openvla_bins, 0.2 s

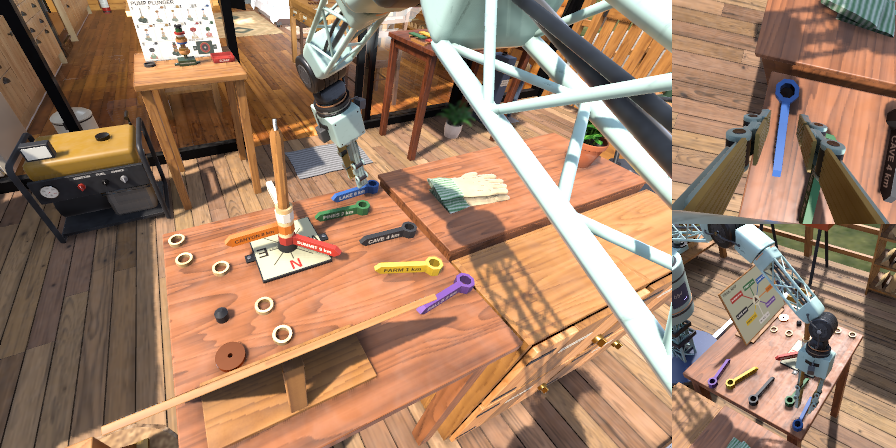R 61 -146 963, 28 59 76, 48 60 -64, 41. Base. Camera 617, 3 -74 -68

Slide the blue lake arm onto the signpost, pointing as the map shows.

132 136 138 128 128 128 59 128 128 128
